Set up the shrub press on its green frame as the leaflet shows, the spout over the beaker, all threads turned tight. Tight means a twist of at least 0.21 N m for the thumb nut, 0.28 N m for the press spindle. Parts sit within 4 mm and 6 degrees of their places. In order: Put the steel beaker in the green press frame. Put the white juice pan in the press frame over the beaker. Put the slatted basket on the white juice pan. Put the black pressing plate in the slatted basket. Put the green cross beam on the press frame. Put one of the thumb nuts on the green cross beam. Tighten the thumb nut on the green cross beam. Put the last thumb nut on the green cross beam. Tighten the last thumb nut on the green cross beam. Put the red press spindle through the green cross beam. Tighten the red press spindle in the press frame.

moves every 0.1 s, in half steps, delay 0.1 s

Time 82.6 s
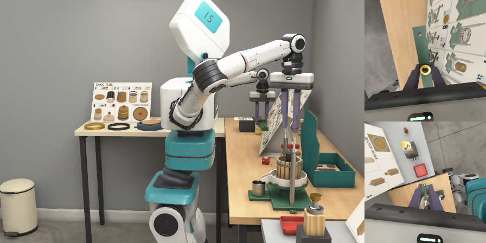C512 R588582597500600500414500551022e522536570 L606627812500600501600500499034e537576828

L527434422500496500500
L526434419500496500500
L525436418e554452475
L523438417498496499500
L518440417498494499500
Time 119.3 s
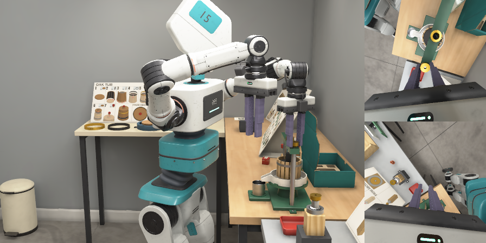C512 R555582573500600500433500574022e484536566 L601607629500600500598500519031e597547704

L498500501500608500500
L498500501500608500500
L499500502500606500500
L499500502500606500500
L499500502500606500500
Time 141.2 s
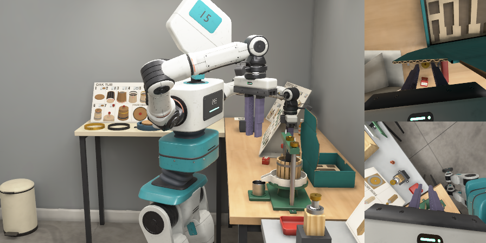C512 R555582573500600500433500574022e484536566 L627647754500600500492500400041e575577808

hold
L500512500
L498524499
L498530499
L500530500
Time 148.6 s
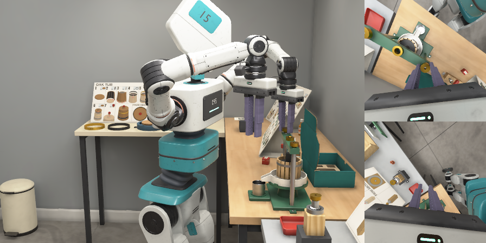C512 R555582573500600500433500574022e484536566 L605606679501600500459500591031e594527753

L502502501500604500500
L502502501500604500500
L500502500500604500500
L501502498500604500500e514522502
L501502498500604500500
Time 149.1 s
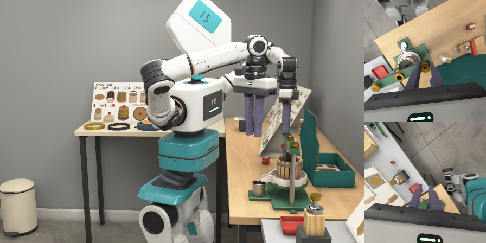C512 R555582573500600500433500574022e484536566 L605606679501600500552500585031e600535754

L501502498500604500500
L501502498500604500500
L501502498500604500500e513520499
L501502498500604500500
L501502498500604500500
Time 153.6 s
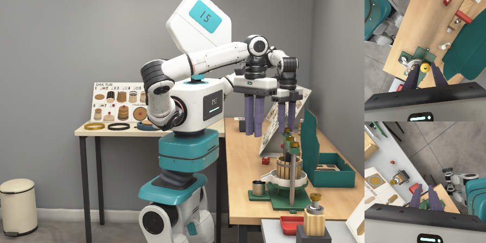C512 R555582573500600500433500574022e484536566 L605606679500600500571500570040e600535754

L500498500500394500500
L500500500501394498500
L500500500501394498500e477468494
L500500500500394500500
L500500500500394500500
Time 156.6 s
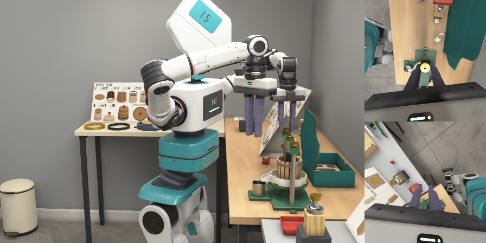C512 R555582573500600500433500574022e484536566 L605606679500600499600500493031e604543755

L500500500500608500500
L500500500500606500500
L500500500500606500500e509518496
L500500500500606500500
L500500500500606500500
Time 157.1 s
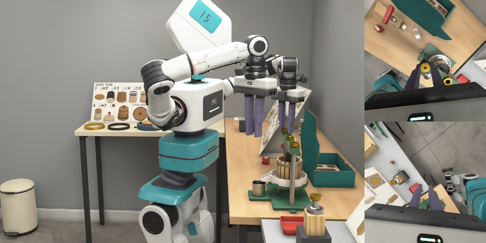C512 R555582573500600500433500574022e484536566 L605606679500600500547500412031e607548754

L500500500500608500500e507516496
L500500500500608500500
L500500500500606500500
L500500500500606500500e505516495
L500500500500606500500
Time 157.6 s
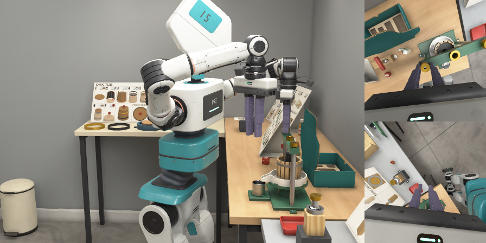C512 R555582573500600500433500574022e484536566 L605606679499600500451500413031e609553753

L500500500500600500500
L500500500500562500500
L500500500500522500500
hold
hold
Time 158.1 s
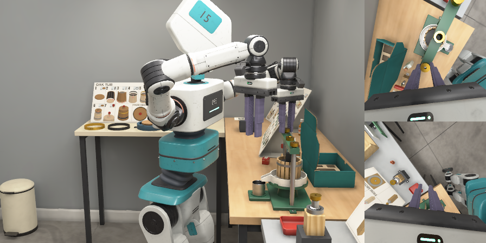C512 R555582573500600500433500574022e484536566 L605606679500600500411500454031e610555752

L500500500500500500510
hold
hold
hold
L500500500500492500500
L500500500500456500500e495486503
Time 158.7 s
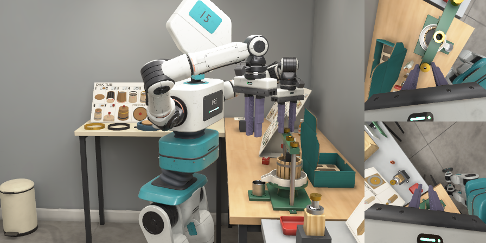C512 R555582573500600500433500574022e484536566 L605606679500600501411500454041e610555752

L500500500500416500500
L500500500500396500500
L500500500500394500500
L500500500500394500500e492480506
L500500500500392500500
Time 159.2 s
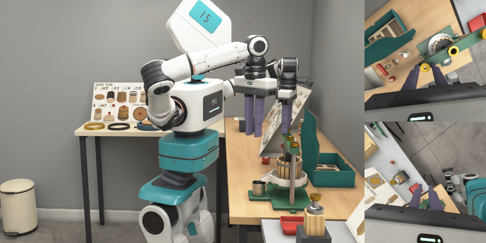C512 R555582573500600500433500574022e484536566 L605606679500600500474500404041e608551753

L500500500500392500500
L500500500500394500500e490480506
L500500500500394500500
L500500500500394500500
L498500499498394499500e491480504
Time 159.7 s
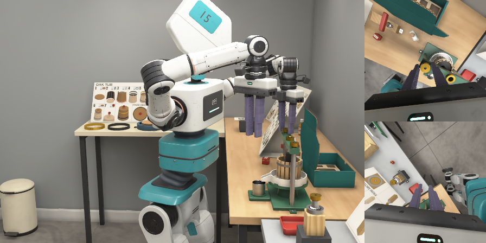C512 R555582573500600500433500574022e484536566 L605606679500600500568500426041e606546754

L500500500500394500500
L500500500500394500500
L500500500500392500500e487476503
L500500500500392500500
L500498500500394500500
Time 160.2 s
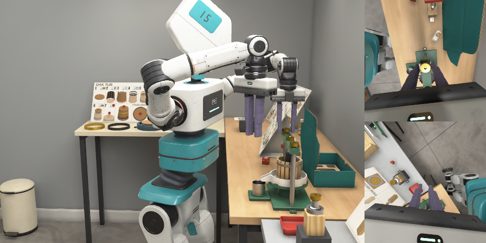C512 R555582573500600500433500574022e484536566 L605607679500600500598500518041e603540755

L501498498500394500500e484474500
L500500500500394500500
L500500500501394498500
L500500500500394500500
L500500500500394500500e481470495
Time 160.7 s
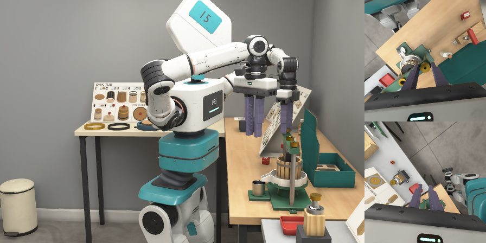C512 R555582573500600500433500574022e484536566 L605606679500600500537500593041e599533754

L500500500500394500500
L500500500500394500500
L500500500500394500500
L500500500500394500500e474468489
L500498500500400500500
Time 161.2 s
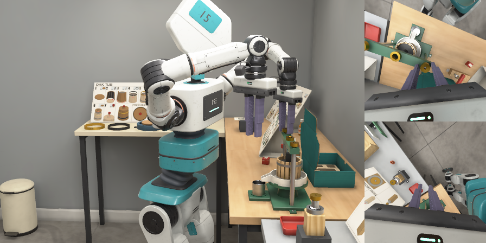C512 R555582573500600500433500574022e484536566 L605607679500600500442500581041e593525752

L500498500500438500500
L500500500500478500500
hold
L500500500500502500460
hold
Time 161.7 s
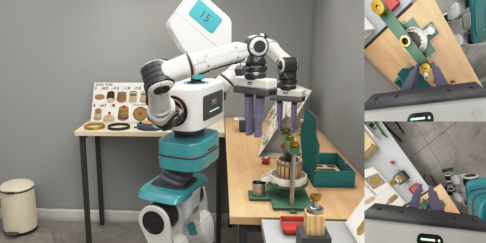C512 R555582573500600500433500574022e484536566 L605606679500600500416500554041e590523751

hold
hold
L500500500500506500500
L500500500500544500500
L500500500500584500500
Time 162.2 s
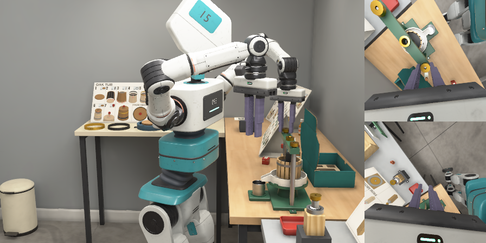C512 R555582573500600500433500574022e484536566 L605606679500600500419500559031e592524752

L500500500500604500500
L500500500500606500500
L500500500500606500500e519526507
L500500500500606500500
L500500500500608500500
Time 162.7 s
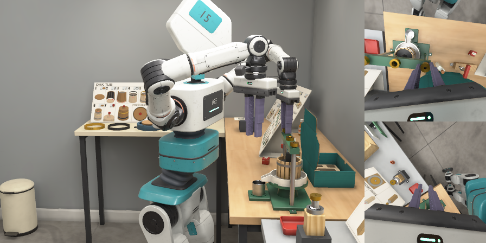C512 R555582573500600500433500574022e484536566 L605606679500600500503500600031e598532754

L500500500500608500500e517524505
L500500500500606500500
L500500500500606500500
L500500500500606500500e512524501
L500500500500606500500
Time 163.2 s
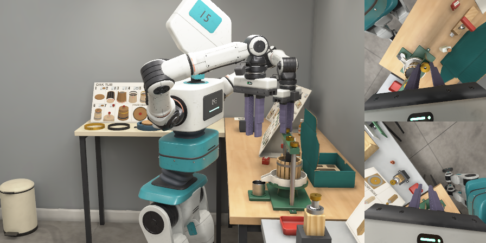C512 R555582573500600500433500574022e484536566 L605606679500600500586500551031e602539755

L500500500500608500500
L500500500500608500500e513520499
L500500500500606500500
L500500500500606500500
L500500500500606500500e509518498
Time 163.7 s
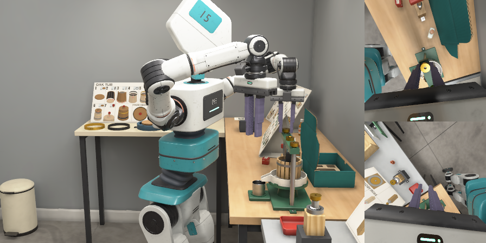C512 R555582573500600500433500574022e484536566 L605606679500600500589500454031e606545754

L500500500500606500500
L500500500500608500500
L500500500500608500500e507518496
L500500500500606500500
L500500500500606500500
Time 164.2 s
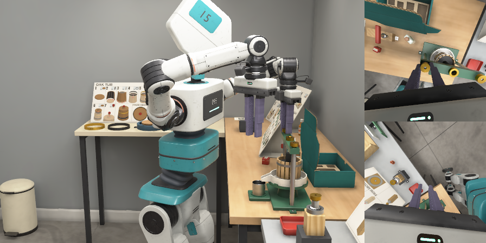C512 R555582573500600500433500574022e484536566 L605607679500600500509500400031e608550754

L500500500500606500500e505514495
L500500500500606500500
L500500500500608500500
L500500500500600500500
L500500500500562500500
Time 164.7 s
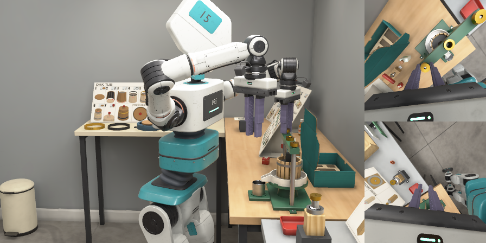C512 R555582573500600500433500574022e484536566 L605607679500600500421500439031e610555752

L500500500500522500500
Le498492501
hold
hold
L500500500500500500510
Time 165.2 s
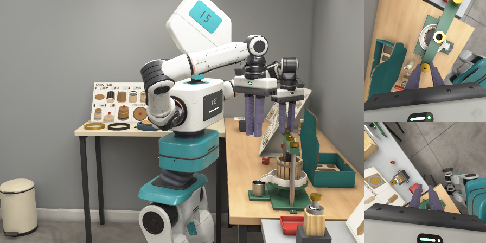C512 R555582573500600500433500574022e484536566 L605607679500600500411500454031e610555752

hold
hold
hold
hold
hold
L500500500500492500500
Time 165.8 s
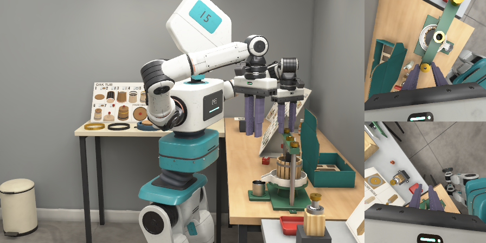C512 R555582573500600500433500574022e484536566 L605607679500600500411500454041e610555752

L500500500500454500500
L500500500500416500500
L500500500500398500500
L500500500500394500500e492480506
L500500500500392500500
